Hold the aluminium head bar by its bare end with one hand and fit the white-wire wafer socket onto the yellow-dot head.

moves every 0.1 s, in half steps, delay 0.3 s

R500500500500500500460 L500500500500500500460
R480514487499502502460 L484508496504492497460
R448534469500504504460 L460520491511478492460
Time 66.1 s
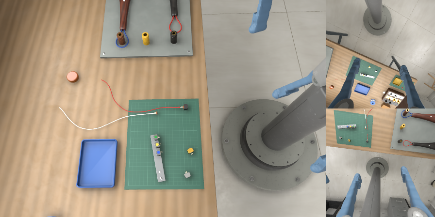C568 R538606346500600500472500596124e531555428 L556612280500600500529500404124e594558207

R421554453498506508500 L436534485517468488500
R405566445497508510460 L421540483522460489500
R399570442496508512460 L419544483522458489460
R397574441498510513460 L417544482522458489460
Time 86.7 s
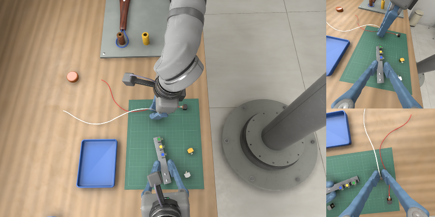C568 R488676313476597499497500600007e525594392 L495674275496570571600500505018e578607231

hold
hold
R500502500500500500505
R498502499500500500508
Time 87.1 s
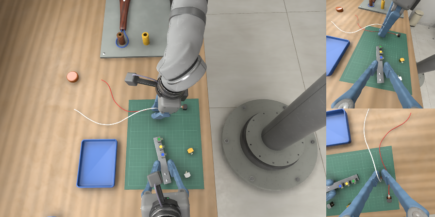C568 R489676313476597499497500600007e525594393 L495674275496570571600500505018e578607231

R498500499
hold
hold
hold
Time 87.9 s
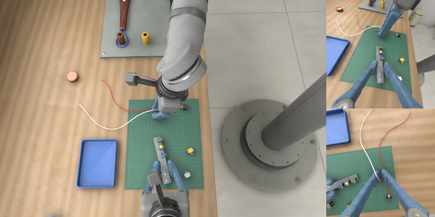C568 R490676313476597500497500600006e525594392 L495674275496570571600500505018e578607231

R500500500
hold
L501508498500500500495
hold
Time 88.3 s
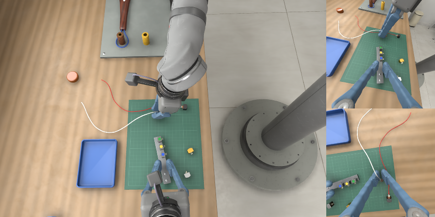C568 R490676313476597499497500600006e525594393 L494673275496570571600500505008e578607231

hold
hold
hold
hold
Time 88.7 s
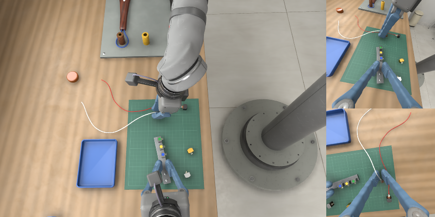C568 R490676313476597499497500600006e525594393 L494673275496570571600500505007e578607231

hold
hold
hold
hold
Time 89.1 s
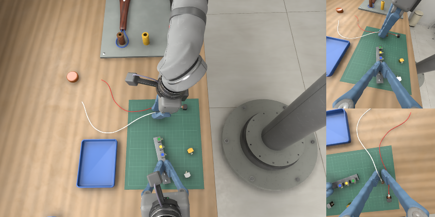C568 R490676313476597499497500600006e525594393 L495673275496570571600500505000e578607231

hold
R500500500500500500508
R500500500500498500500
R498498499500492500500
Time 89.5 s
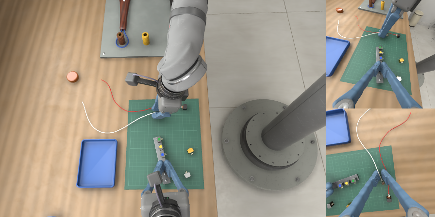C568 R490676313476597499497500600006e525594393 L495673275496570571600500505000e578607231

R498498499500482500500
R496498498500476500500
R496500498500474500500
hold
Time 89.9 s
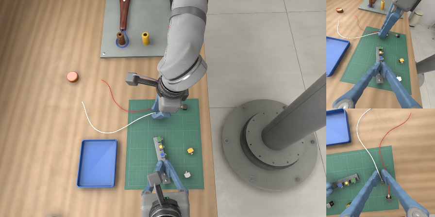C568 R490676313476597499496500600008e525594393 L495673275496570571600500505000e578607231

R498500499500490500500
R500500500
hold
hold
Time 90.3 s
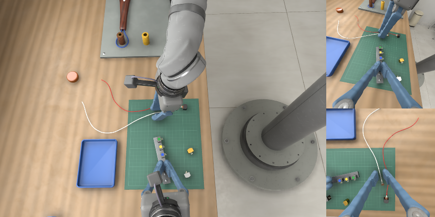C568 R489676313476597496483500599014e525593394 L495673275496570571600500505000e578607231

hold
hold
hold
hold
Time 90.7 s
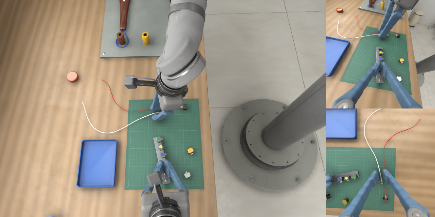C568 R489676313476597496482500598014e525593395 L495673275496570571600500505000e578607231

hold
hold
hold
hold
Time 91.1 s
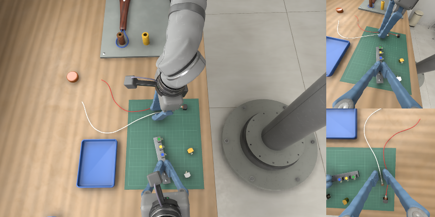C568 R489676313476597496482500598014e525593395 L495673275496570571600500505000e578607231

hold
hold
hold
hold
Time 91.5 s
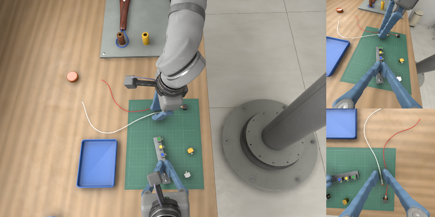C568 R489676313476597496482500598014e525593395 L495673275496570571600500505000e578607231

hold
hold
hold
hold
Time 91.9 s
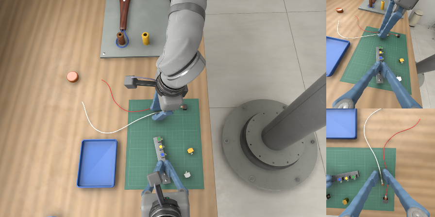C568 R489676313476597496482500598014e525593395 L495673275496570571600500505000e578607231

hold
R501500503500502500500
R504502504
R504506504
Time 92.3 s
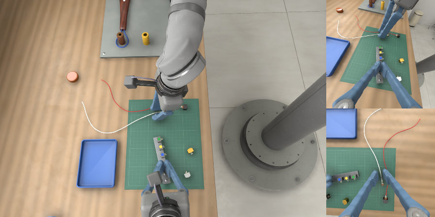C568 R489676313476597496482500598014e525593394 L495673275496570571600500505000e578607231

R504508502500502500500
R502508501
R502508501501502498486
hold
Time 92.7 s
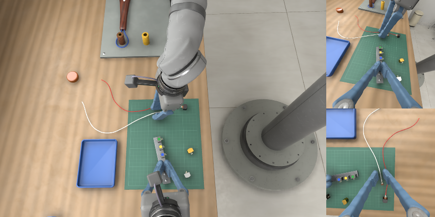C568 R490676313476597496483500598014e525593395 L495673275496570571600500505000e578607231

hold
hold
R502508501500500500500
R499506502
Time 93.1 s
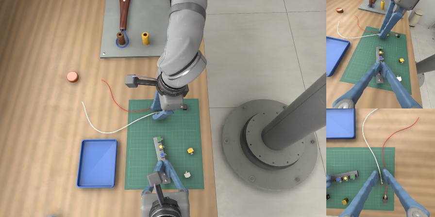C568 R490676313476597496483500599014e525593395 L495673275496570571600500505000e578607231

R499502502
R499496502
R499488502
R500478500
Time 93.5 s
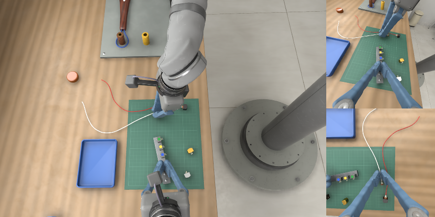C568 R490676313476597496483500599000e525594395 L495673275496570571600500505000e578607231

R501476498
hold
R498492499
hold
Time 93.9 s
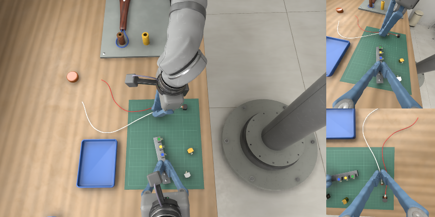C568 R490675314476597496483500599000e525593395 L495673275496570571600500505000e578607231

hold
hold
R502500496500516500500 L500502500500500500531
R505500494500532500500 L500498500
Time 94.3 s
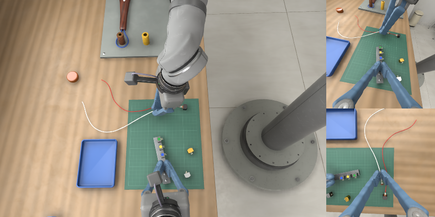C568 R490673313476597496483500599000e524591395 L495673275496570571600500505000e578607231

R506500492501544498500 L501496498500508500500
R509500491501548498500 L499496497498514499500
R509502491501550498500 L498498499498520499500
R509502491500550500500e505512469 L498498499497522501500
R509502491500550500500 L500500500
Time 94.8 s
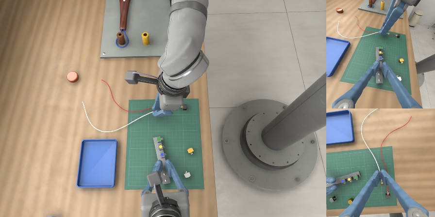C568 R490673313476597498493500600000e524592393 L495673275496570571600500505007e578607231

R509500491498550499500 L500506500500510500500
R511500492498550499500 L500510500
R512502490499552497500e502492465 L500514500
R512502490501552498500 L500518500
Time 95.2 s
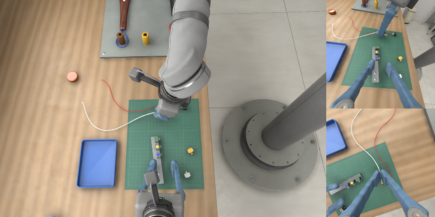C568 R492673311478597506524500597000e525593387 L494673275504571571600500494037e572604239

R510500489500552500500 L502522501
R512500490500550500500 L504526502
R512500490498550499500 L506528501
R512502490498550499500
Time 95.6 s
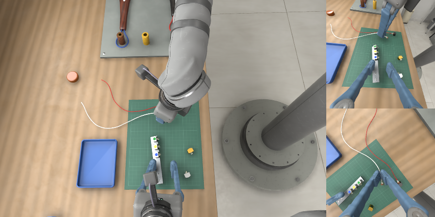C568 R494673310481598511551500586000e525593382 L494673275505570571600501492036e569603244

R512502490498550499500 L511526501497500496462
R513502488498550499500
R513502488498550499500
R513502488500552500500e506498471
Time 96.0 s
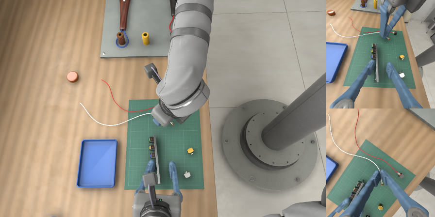C568 R495673308485598516573500569000e526593377 L493674275504570571600501492035e567603248

R513502487500550500500e506496471 L505520503
R511502488500550500500
R512500486498550499500
R513502487498552499500
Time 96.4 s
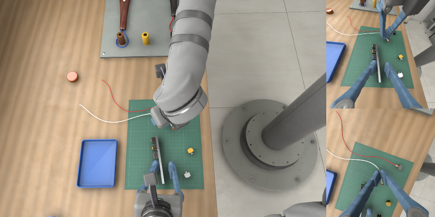C568 R498673306490598518589500546000e527594373 L495674275506570571600500492013e568603248

R513502488498552499500
R513502487498550499500
R512502486498550499500
R512502486497550501500
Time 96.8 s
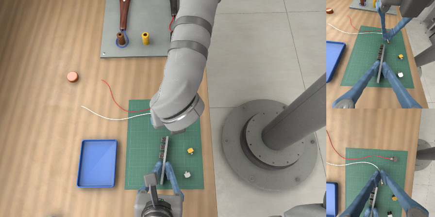C568 R500673304496598520598500519000e528594369 L494675275505570571600500492004e568603247

R512502486499550502500
R513502484499550502500
R513502484500550500500
R513502484498552499500
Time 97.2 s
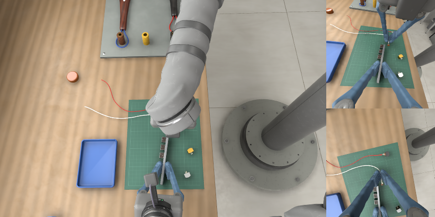C568 R502674302502598519600500491000e530596367 L494675275505570571600500492004e568603247

R510502485497552501500
R510502485497552501500
R511502483497550501500
R513502484500550500500
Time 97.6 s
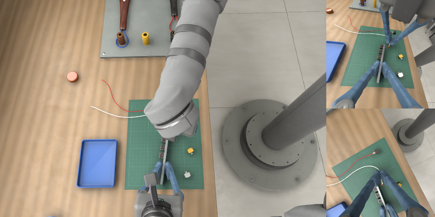C568 R504674300507598517593500463000e531598365 L494675275505570571600500492004e568603247

R511502483500550500500
R511502483500550500500
R512502481499550502500
R512502481499550502500e501504503
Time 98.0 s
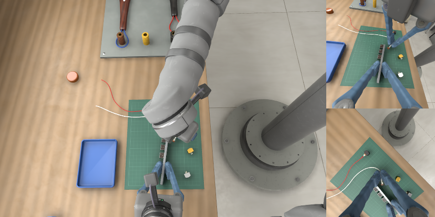C568 R506674297511598514579500438000e532600365 L494675275505570571600500492004e568603247

R512502481499550502500e498500504
R509502482499552502500
R509502482497552501500
R509502482497552501500
